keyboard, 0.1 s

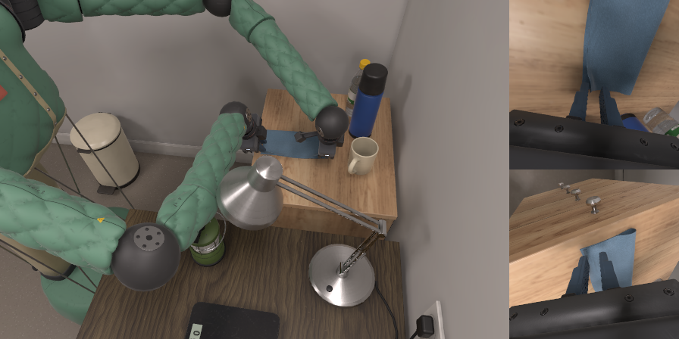R -18 940 798, 34 90 27, 12 -33 94, 18. L 182 943 773, 5 94 33, 16 -33 93, 18. Camera 1736, -4 80 60, 100 5 0

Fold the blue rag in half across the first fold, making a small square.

R> a5 r17 s3 k1 j1 L> r4 s1 k1 e4 j1
